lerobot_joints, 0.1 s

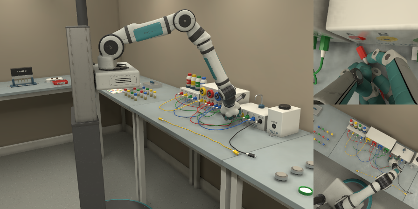R joints 14 66 88 -99 -36 -137, 701 -13 24, 41 50 -76, -50 -58 -64, 18, tips 0 29 92, 16 -5 147, -3 -8 132, 7 -11 112, -15 -5 146. Torso joints 767. Base. Camera -125 -1477 578, 25 93 -27, 96 -27 -3
{"j1.pos": 14.4, "j2.pos": 66.0, "j3.pos": 87.6, "j4.pos": -98.9, "j5.pos": -36.2, "j6.pos": -136.5, "grip.pos": 11, "thumb_x.pos": 0.0, "thumb_y.pos": 29.2, "thumb_z.pos": 92.0, "index_x.pos": 15.7, "index_y.pos": -5.1, "index_z.pos": 146.7, "middle_x.pos": -2.8, "middle_y.pos": -7.9, "middle_z.pos": 132.1, "ring_x.pos": 7.1, "ring_y.pos": -11.3, "ring_z.pos": 111.9, "little_x.pos": -15.3, "little_y.pos": -4.8, "little_z.pos": 146.3, "t1.pos": 766.9, "forward.pos": 0.0, "left.pos": 0.0, "turn_left.pos": 0.0}

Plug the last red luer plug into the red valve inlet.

{"j1.pos": 14.0, "j2.pos": 67.4, "j3.pos": 86.3, "j4.pos": -98.2, "j5.pos": -35.9, "j6.pos": -136.9, "grip.pos": 13, "thumb_x.pos": 0.0, "thumb_y.pos": 27.1, "thumb_z.pos": 97.9, "index_x.pos": 15.3, "index_y.pos": -4.8, "index_z.pos": 146.7, "middle_x.pos": -3.9, "middle_y.pos": -9.6, "middle_z.pos": 131.0, "ring_x.pos": 10.1, "ring_y.pos": -13.2, "ring_z.pos": 105.8, "little_x.pos": -15.4, "little_y.pos": -4.7, "little_z.pos": 146.3, "t1.pos": 767.0, "forward.pos": 0.1, "left.pos": 0.0, "turn_left.pos": 0.0}
